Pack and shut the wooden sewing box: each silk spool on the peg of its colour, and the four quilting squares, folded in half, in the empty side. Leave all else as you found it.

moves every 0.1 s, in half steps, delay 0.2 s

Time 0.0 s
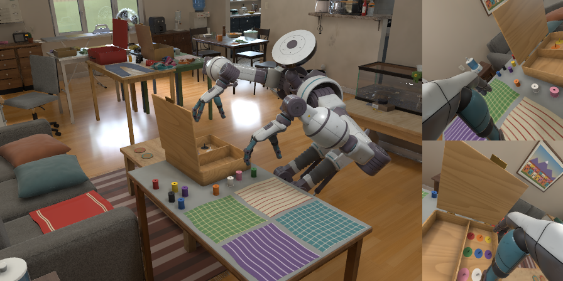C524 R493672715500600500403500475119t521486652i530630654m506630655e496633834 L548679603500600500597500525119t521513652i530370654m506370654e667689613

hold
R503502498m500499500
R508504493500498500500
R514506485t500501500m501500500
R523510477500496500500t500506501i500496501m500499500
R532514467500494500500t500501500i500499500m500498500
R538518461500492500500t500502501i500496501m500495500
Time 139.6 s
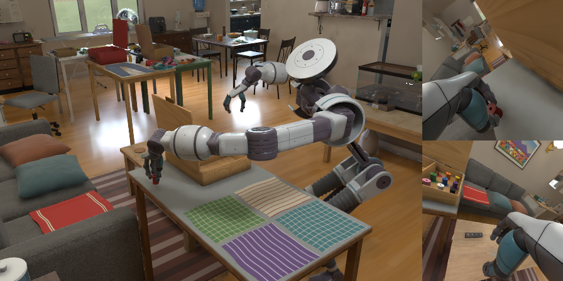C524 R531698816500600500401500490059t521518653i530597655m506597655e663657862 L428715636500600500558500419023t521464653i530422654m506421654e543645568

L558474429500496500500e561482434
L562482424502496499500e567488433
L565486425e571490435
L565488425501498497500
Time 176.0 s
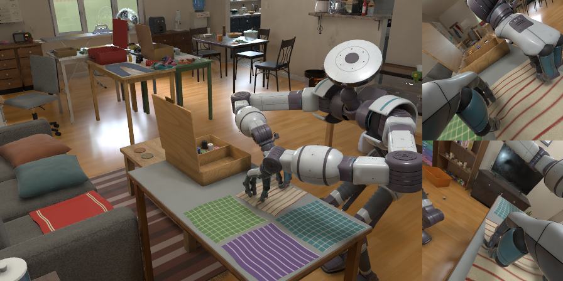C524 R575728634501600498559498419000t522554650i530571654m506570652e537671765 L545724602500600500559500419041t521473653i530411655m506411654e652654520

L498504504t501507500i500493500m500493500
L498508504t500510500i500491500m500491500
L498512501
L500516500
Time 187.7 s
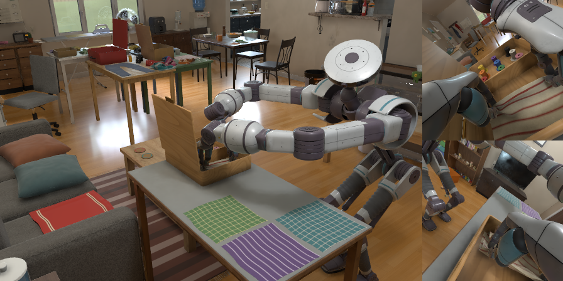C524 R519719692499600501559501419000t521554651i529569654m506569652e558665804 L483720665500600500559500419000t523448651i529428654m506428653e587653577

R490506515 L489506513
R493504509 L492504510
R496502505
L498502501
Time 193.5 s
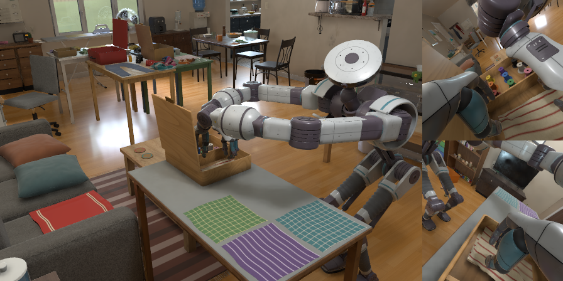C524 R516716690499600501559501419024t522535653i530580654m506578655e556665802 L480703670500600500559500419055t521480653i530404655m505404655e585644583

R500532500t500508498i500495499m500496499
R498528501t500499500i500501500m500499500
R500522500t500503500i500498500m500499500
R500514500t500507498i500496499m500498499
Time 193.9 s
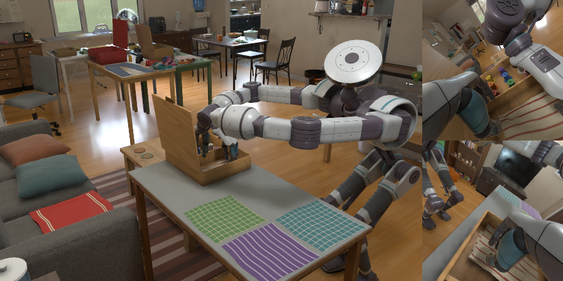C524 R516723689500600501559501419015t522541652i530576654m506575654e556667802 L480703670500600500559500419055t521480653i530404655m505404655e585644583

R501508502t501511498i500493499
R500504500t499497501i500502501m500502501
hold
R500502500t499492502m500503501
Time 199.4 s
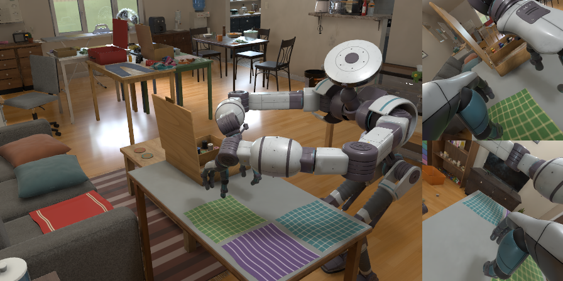C524 R534707609501600500559499419058t521519653i530597655m506598655e531662738 L498708583499600502559502419068t521486653i529398655m506398655e620653538

R460516417t500499500i500501500m500501500 L456514414e463514531
R467528429t500496500i500504500m500504500 L464526428
R475538445 L473540446
R484550470t500497500 L484548470
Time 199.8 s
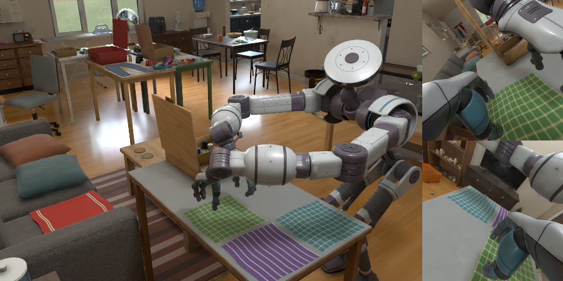C524 R526710592501600500559499419064t521516653i530600655m505601655e531664719 L489712566499600502559502419068t521486653i529398655m506398655e613657544

R492550486 L491550489
R497546499 L496544498
R501538502 L500538500
R501528502e501508502 L500528500e499506498
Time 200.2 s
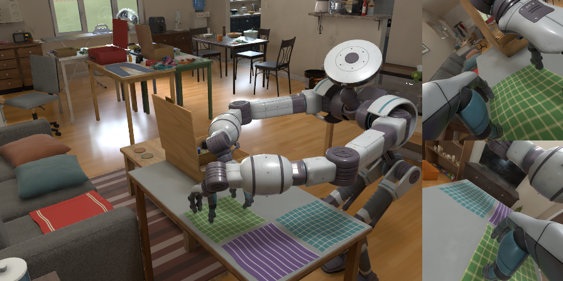C524 R524719587500600499559499419069t521514653i530602655m505603655e532668715 L487720562499600502559502419068t521486653i529398655m506398655e610661546

R500518500 L500518500
hold
hold
hold
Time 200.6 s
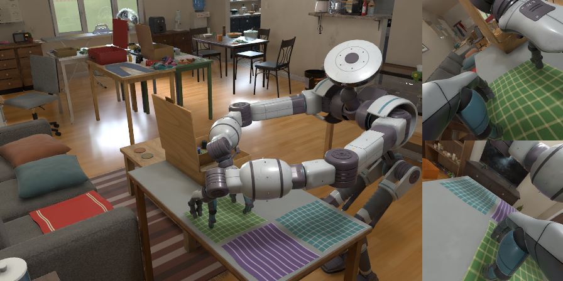C524 R524725588500600499559499419069t521513653i530602655m505603655e532671715 L487726562499600501559502419068t521486653i529398655m506398655e610664546

R500502500 L500502500
L498504501
R498504501 L498506501
R498506501 L497508502
R499510503 L496512500
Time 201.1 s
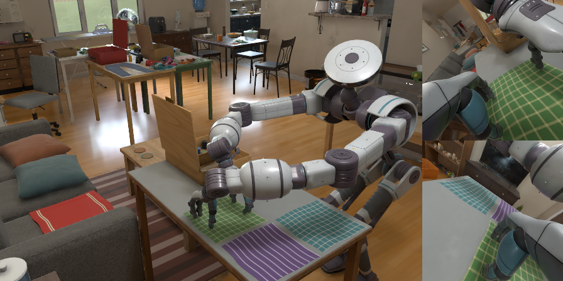C524 R524725588500600499559499419069t521513653i530603655m505603655e532671715 L487726562499600501559502419068t521486653i529398655m506398655e610664546

R500510500 L496514500
R498510501 L497512499
R500508500 L498510501
R500508500 L500508500
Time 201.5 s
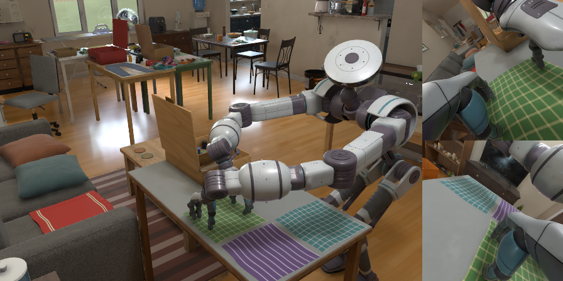C524 R524726588500600499559499419069t521513653i530603655m505603655e532672715 L486728562499600501559502419068t521486653i529398655m506398655e609665548

R500506500 L500506500
hold
L500504500t501501500
R500504500
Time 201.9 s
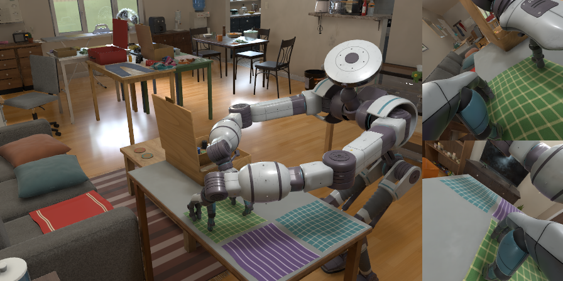C524 R524728588500600499559499419069t521513653i530603655m505603655e532673715 L486729562499600501559502419068t521486653i529398655m506398655e609666548

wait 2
Rt501502500i500499500 Lt501500500m500501500
Rt501507500i500496500m500498500 Lt501495500i500502500m500502500
Rt501511500i500493500m500496500 Lt501490499i500506499m500504499
Rt501514499i500493499m500495499 Lt501485499i500509499m500505499
Rt501519498i500490499m500493499 Lt501485499i500509499m500506499
Rm500494499 Lt501484498i500509499m500507499
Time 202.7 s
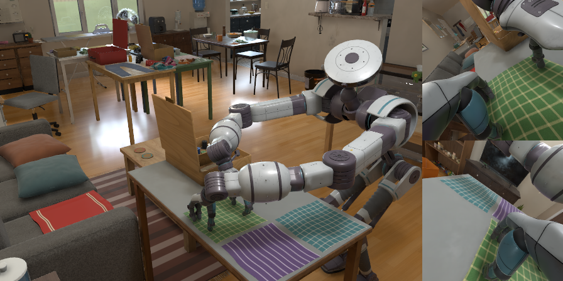C524 R524728588500600499559499419064t521516653i530599655m505602655e532673715 L486729562499600501559501419065t521484653i529400655m506399655e609666548

Rt501512498i500493499m500494499 Li500508499m500507499
Rt500505500i500496500m500495500 Lt500494499i500504500m500505500
Rt500501500 Lt499510502i500496501m500499501
R498502501t499495501i500500501m500499501 Lt499514502i501494501m500498501
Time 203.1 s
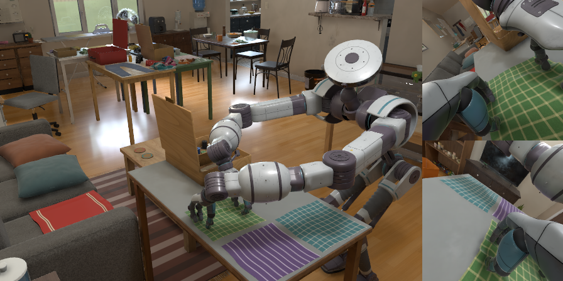C524 R524728588500600499559499419037t522534651i530589654m506593653e533673715 L486730562499600501559501419036t522467651i529412653m506408653e609666548

Rt499491502i500502501 Lt499507502i501497501m500499501
Rm500500501 Lt500504501m500502501
Rt500494501 Lt500498500i500501500m501500500
Rt500494501 Lt500493499i499504499m500502499
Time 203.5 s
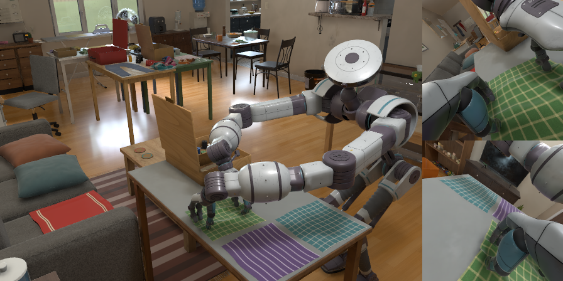C524 R524728588500600499559499419039t522531652i530589654m506591654e533673715 L486729562499600501559502419047t521475653i530407654m506407654e609666548

Rt500493501i500501500 Lt500493499
Lt500495500
Rt500493500 Lt500498500i500500501
hold
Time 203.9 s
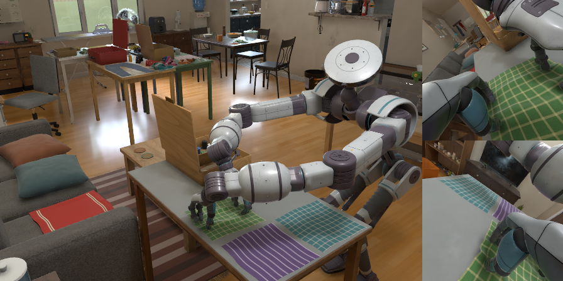C524 R524727588500600499559499419043t522528653i530590655m506591655e533673715 L486729562499600501559501419040t521470653i529412654m506409654e609666548

Lm500500501
L498502501t500499500
L498500501t500499500
Rt500502500i500498500m500499500 L498494501t500502500i500498500
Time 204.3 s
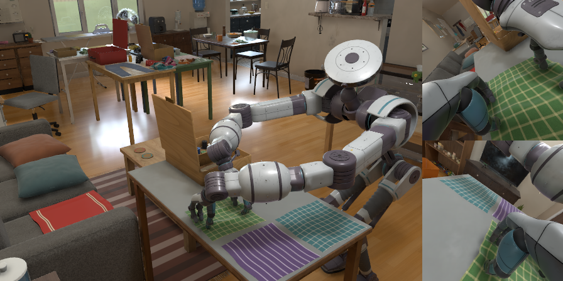C524 R524727588500600499559499419048t521523653i530591655m506591655e532673715 L486729562499600501559501419040t521471653i529412655m506410654e609666548

Rt500506499i500496499m500498499 L497492502t500504500i500497500m500499500
Rt500508499i500494499m500497499 L496492505t500508500i500495500m500496500
L495498508499500498500t500504500i500498500m500499500
Ri500498500 L493500509t500505500i500496500m500497500
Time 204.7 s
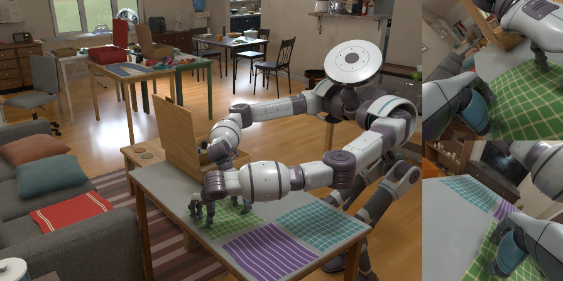C524 R524728588500600499559499419045t522525653i530589654m506590654e532673715 L486728562499600501559502419043t521473653i529409655m506409655e609666548

Rt500503500 L492502507t500502500i500499500m500499500
Rt500501500 L494504506t500505500i500495500m500495500
Ri500501500 L498508504t500504500
Rt500500501 L499510503
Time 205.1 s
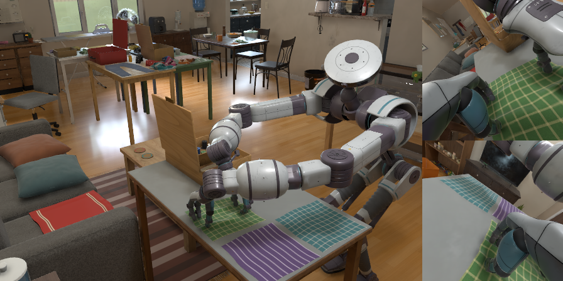C524 R524728588500600499559500419039t522528652i530586654m506588654e532673715 L485728564499600501559501419052t521478653i529406655m506406655e607665549

Rm500500501 L500508500
Rt500499501 L499506498
Rm500499501
Rt500500499
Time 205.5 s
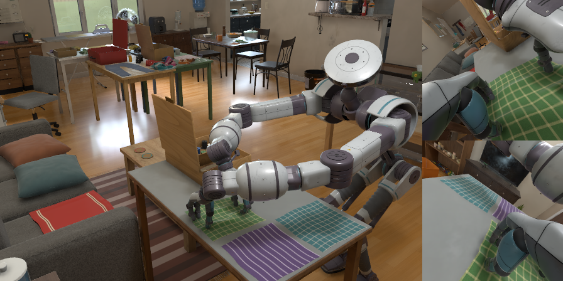C524 R524727588500600499559500419039t522528653i530587654m506588654e532673715 L485729564499600501559501419059t521481653i530402655m506403655e607666550

Lm500499500
hold
Rt500500501
Rt500500501m500499500 Lt500498500i500501500m500501500
L498504501t501497500i500502500
Ri500500501m500500499 L497504502t501491499i500506499m500503499
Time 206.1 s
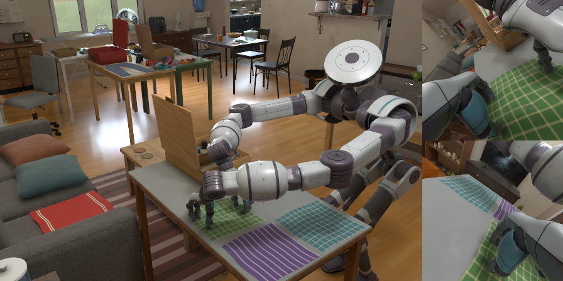C524 R524727588500600499559499419038t521529653i530587654m506587655e532673715 L485729564499600501559501419059t521481653i530402655m506402655e607666550

R499506498i500501501m500501500 L498504504t501484498i500510499m500505499
R501506497t500501500m500499500 L498504504t501481497i500512498m500507499
Rt500502500i500499500m500499500 L497504502t501484497i500511498m500507499
Rt500506499i500497499m500498499 L497504502t501489498i500510499m500507499
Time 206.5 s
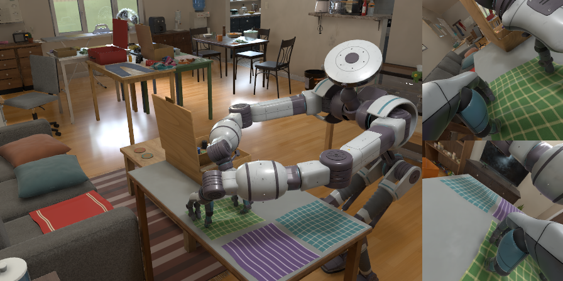C524 R524727588500600499559500419038t522529653i530587655m506587654e532673715 L484730565499600501559501419043t522471652i530409654m506406654e607666550

R501506497t501511498i500494499m500497499 L497502502t500492499i500508499m500506499
R502506496t501515497i500492498m500496499 Lm500505500
Rt501518496i499491498m500495499 L498502501t500495499i500506499m500505500
R502504496t501513497i499493498m500495499 L497500502t500498500i500503500m500504500
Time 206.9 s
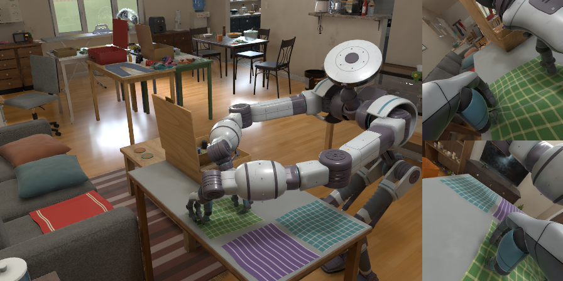C524 R524728588500600499559500419030t522533653i530583654m506585654e533673715 L484730566499600501559501419019t523457650i530420652m506414653e606667551

Rt500506499i500496500 Lt500502501i500501501m500503500
Rt500498501i500500501m500499501 Lt499505503i500498502m500501501
Rt499495502i500502501 Lt499506502i500497501
Rt499494502i500502501m500500501 Lt499505502i500497501m500501501
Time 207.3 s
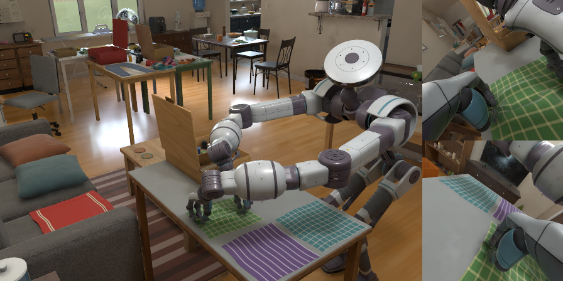C524 R525728587500600499559499419010t523547650i529575652m506580653e533673714 L483730566499600501559501419013t523455650i530424653m506419653e606667551

Rt499495502i500502501 L500502500i500498501
Ri500502501 Lt500503501
Rt500496501 Li500499501
Rt500495501i500502501 Lt500503500i500498500
Rt499496502m500500501 Lt500502501i500499501
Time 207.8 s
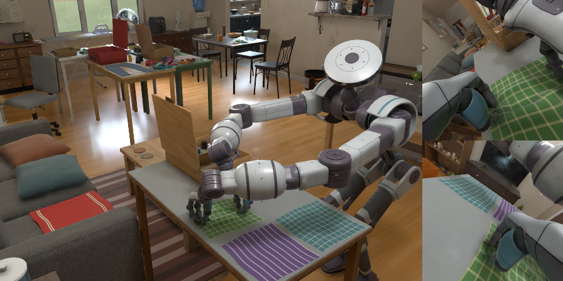C524 R525728587500600499559499419016t522542652i529577654m506580654e533673715 L483729566499600501559501419020t522461652i529422654m506420654e606666551

Rt500497501m500501501 Lt500500501
Rt500503500i500498500m500499500 L500504500t500494499i500503499m500502499
Rt501509497i500493498m500496498 Lt501488497i500508498m500504499
Rt501511497i500492498m500495498 Lt501485496i500509497m500505499
Rt501514495i500491497m500495498 Lt501487496i500508498m500505499
Rt501510497 Lt501491497i500506498m500504499
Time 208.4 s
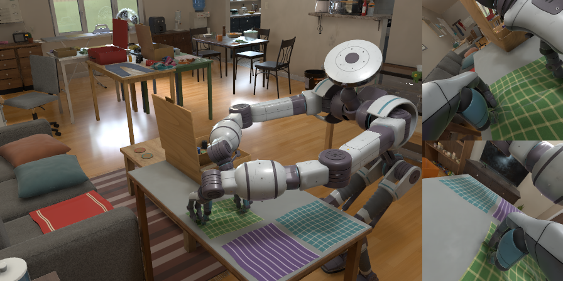C524 R525728587500600499559499419010t522545651i529574653m506577653e533673715 L483730566499600500559501419010t522455651i529427653m506422653e606666551

Ri500495499m500497500 Lm500503499
R500502500 Lt501494498i500506498
Rt500506499i500495499 Lt501494498m500502500
Rt500507498i500495498m501497499
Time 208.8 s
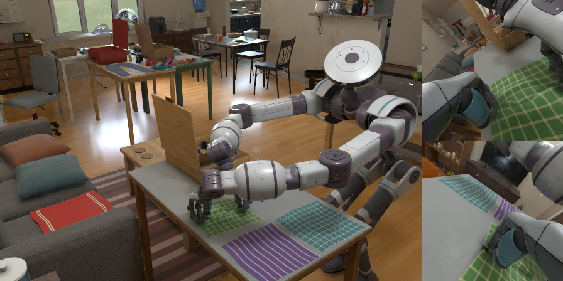C524 R525728587500600499559499419000t523553649i529569652m506573652e533673715 L483730566499600500559501419000t522448649i530429652m506427652e606667551

Ri500494498 Lt501493498i500507498
Rt501507498m500497500 Lm500502500
Rm500498500
Ri500494498 Lt501493498i499508498
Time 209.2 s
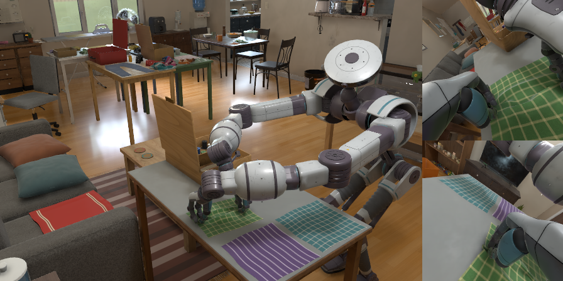C524 R525728587500600499559499419000t522555650i530568652m506570652e533673715 L483730566499600501559501419000t522447650i530430653m506429652e606667551

Rt502507497i500493498m500498499 Lt501492498m500502500
hold
Rt502508497 Lt502491497i500509497m500502499
Rm500499500 Lt502490497m500502499
R500502500 Li500510497
R500500500 L499500498
R500496500 L500496500m501502500
R500490500 L498490501t502489496i499511496
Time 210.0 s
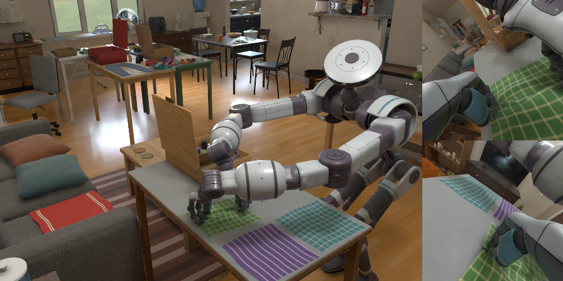C524 R525728587500600499559499419000t522555650i530568653m506568652e533673715 L483730566499600501559501419000t522447651i530430654m506431652e606666551

R500484500 L498484501
R500480500i499492497 L500478500
R500478500 L502476499m500502499e501482497
R500478500 L502476499e501480497
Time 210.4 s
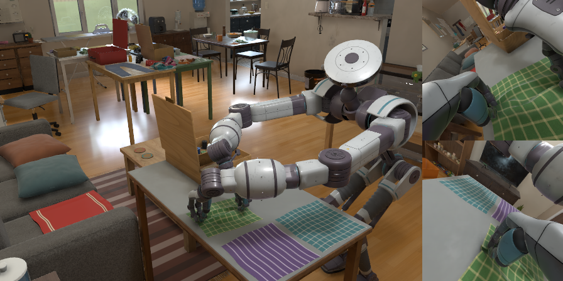C524 R525726587500600499559499419000t522555650i530568653m506568652e532673715 L483727566499600500559501419000t521447651i530430654m506432652e606666551

R498472501t500493504i500502502m500501503 L502470499
R498462504t500494504i500500502m500500503e497476502 L502462496
R496452505t500497503i500499501m500499502e496468500 L506454494
R496450505t500501501i500495500m500495500 L506452494
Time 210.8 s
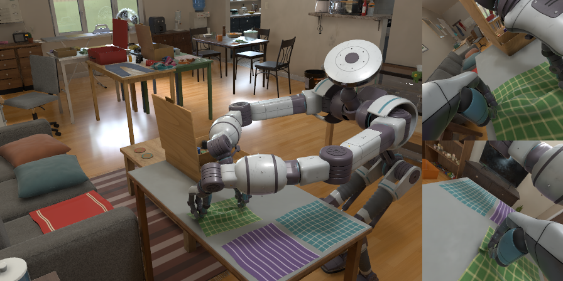C524 R524721587500600499559499419000t521552652i529569654m506569654e532670715 L483722566499600500559501419000t521447651i530430654m506432652e606662550

R496454505t501506498i500496499m500498499 L506450494
R496468505t501513496i500491497m500495498 L502468496
R497488502503500501500t502519493i500487495m500494497 L501488497499500498500
Rt501511496i500492497m500497499
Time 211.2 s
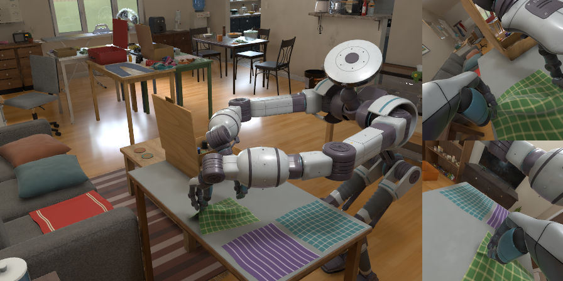C524 R524711588500600499559499419000t521552653i529567655m506565654e532665716 L485712564499600500559501419000t521447651i530430654m506432652e608658549

Rt501502499i500497499m500500501
Rt500501500i500498500m500501501 L500500500
Rt500501499
Ri500498499 L500500500
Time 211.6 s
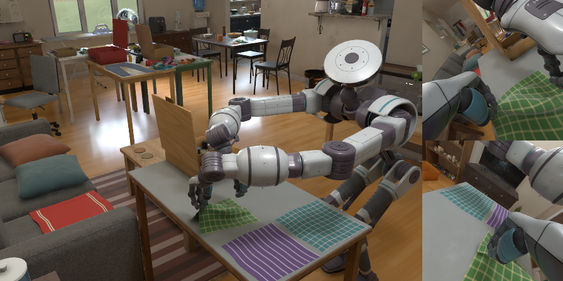C524 R523710588499600500559500419000t521552653i530566655m506564654e532664715 L485712564500600500559500419000t521447651i530430654m506432652e607657549

Rt500502499
hold
L500500500
R500502500
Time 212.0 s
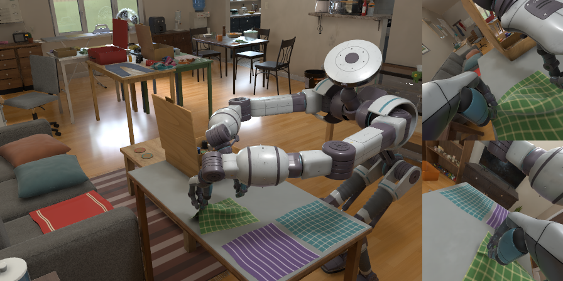C524 R523710588499600500559501419000t521552653i530566655m506564654e532664715 L485712564500600500559500419000t521447651i530430654m506432652e607657549

R499504498m500501500
R499508498t501500500i500499500
R498510497t500495500i500503500m500505500
R498512497t500493500i500505500m500506500
R498512497t500495500i500504500
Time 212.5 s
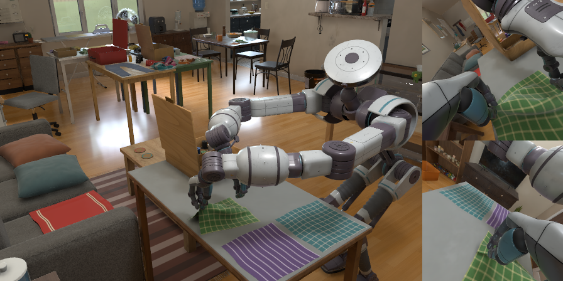C524 R523712588499600500559500419000t521550653i531567655m506566654e532665715 L485712564500600500559500419000t521447651i530430654m506432652e607657549

R498514497i499502500
R498514497t501497501i499503500m500504501
R497512495t501497501
R497512495t500496500i500504500m500504500
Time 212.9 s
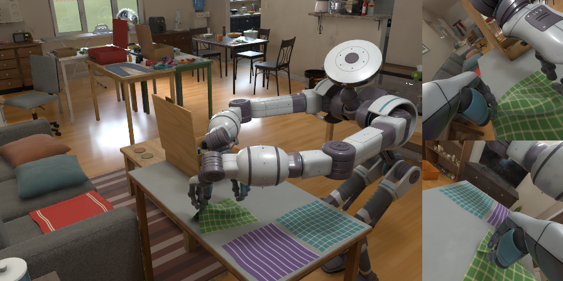C524 R523714587500600500559500419006t521545653i530571655m506571654e532666714 L485712564500600500559500419000t521447651i530430654m506432652e607657549

R498512497t500497500
R498514497t500497500i500502500m500502500
R498512497i500502500
R500512496499500498500t500497500i500503500m500503500
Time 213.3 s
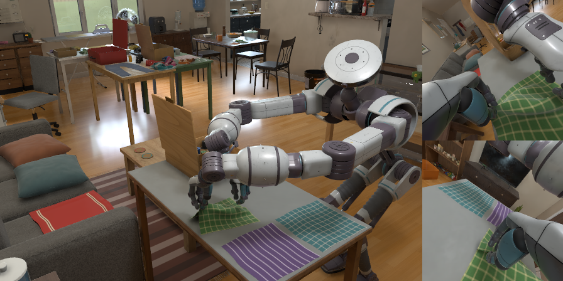C524 R522717587499600500559501419013t521541653i530575655m506575654e532668713 L485712564500600500559500419000t521447651i530430654m506432652e607657549

R498512497t500497500
R498514497t500497500i500503500m500503500
R498516497
R499520498t500497500i500503500m500503500e501502497
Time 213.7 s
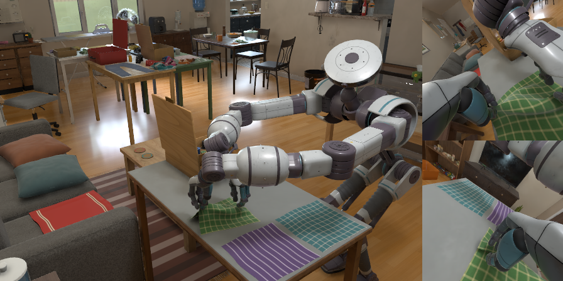C524 R522719586500600500559500419020t521538653i530578654m506578654e533670712 L485712564500600500559500419000t521447651i530430654m506432652e607657549

R499524498t500498500m500502500
R500524500t500497500i500503500m500503500
R500526500t500495500i500505500m500505500
R500520500t500491500i500508500m500508500
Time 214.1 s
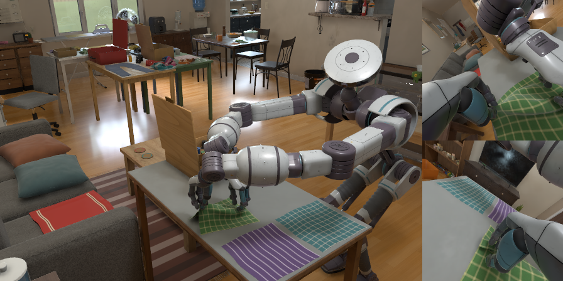C524 R522723585500600500559500419025t521536653i530581654m506580654e533670712 L485711564500600500559500419000t521447651i530430654m506432652e607657549

R500514500i500507500m500508500
R500510500i500505500m500506500
R500510500m500504500
R500510500i500504501
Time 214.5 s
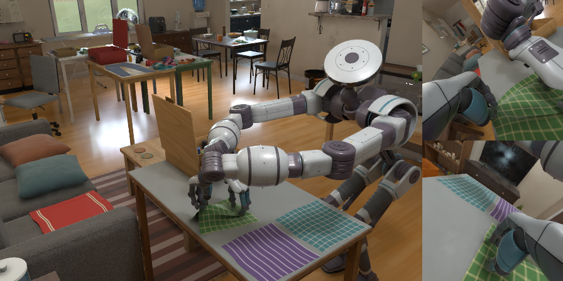C524 R522727585500600500559500419040t521528653i530587654m506589654e533673712 L485712564500600500559500419000t521447651i530430654m506432652e607657549

hold
Ri500506501
hold
R502510499i501506501
